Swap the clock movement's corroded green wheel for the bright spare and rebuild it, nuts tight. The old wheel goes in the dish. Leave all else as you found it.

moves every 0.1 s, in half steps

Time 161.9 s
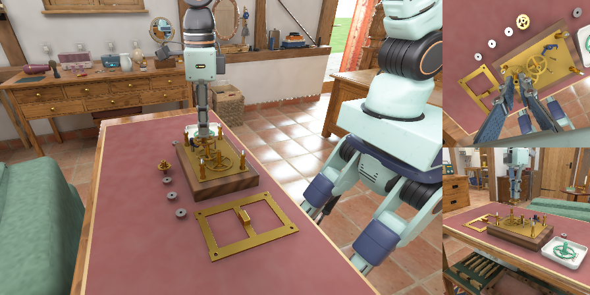C531 R491563381500600499493501600012e568450390

R527508607502500499500
R521518585
R518526562
R509524533
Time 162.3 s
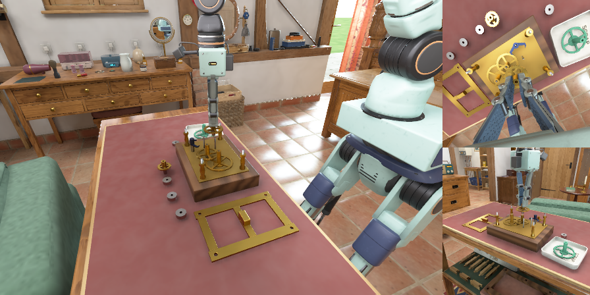C531 R496566399500600500493500600012e570448397

R503516512
R499506503
hold
hold
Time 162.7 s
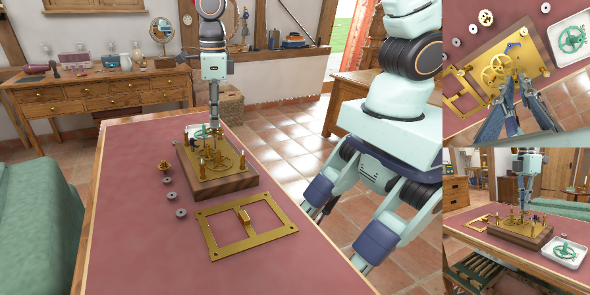C531 R497569402500600500493500600012e569449397

hold
R502500499
R502502499
R500506500
R499508498
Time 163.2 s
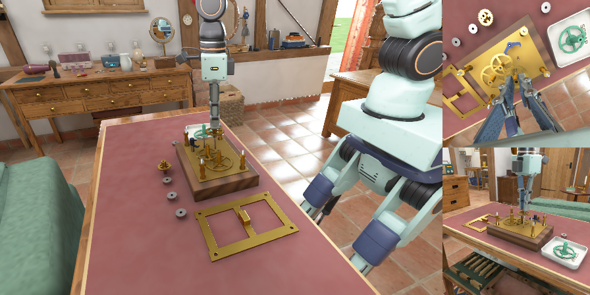C531 R497569402500600500493500600012e569449397

R500510500
R500512500
R500512500
R500512500
